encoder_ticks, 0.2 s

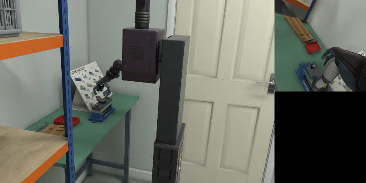R joints -22 51 10 125 52 -61 -2, 359 -285 174, -1 0 -100, 92 38 -1, 40, tips 13 3 98, 12 76 99, 5 36 63, -8 34 55, -18 33 50. Torso joints 812. Base. Camera -247 1107 663, 25 -92 -30, -96 -28 4
1795,2626,2165,3473,2645,1351,2029,40,13,3,98,12,76,99,5,36,63,-8,34,55,-18,33,50,812,0,0,2048

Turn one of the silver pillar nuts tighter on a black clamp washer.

done
